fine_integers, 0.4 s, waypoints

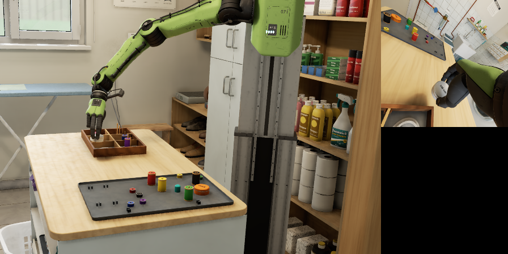R 190 -649 103, 10 -5 -99, 99 13 10, 43, tips 15 16 124, 24 74 126, 7 73 125, -10 43 56. Base. Camera 1861 -77 574, -96 -12 -24, -14 99 5
18981,-64852,10281,20019,22774,518,4313,1467,1564,12444,2369,7427,12561,653,7326,12528,-994,4287,5609,0,0,0

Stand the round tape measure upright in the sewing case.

9662,-64845,8925,21074,22989,320,2865,1667,3064,12144,2286,6689,12423,637,6566,12312,-990,4206,5659,-4,0,-1
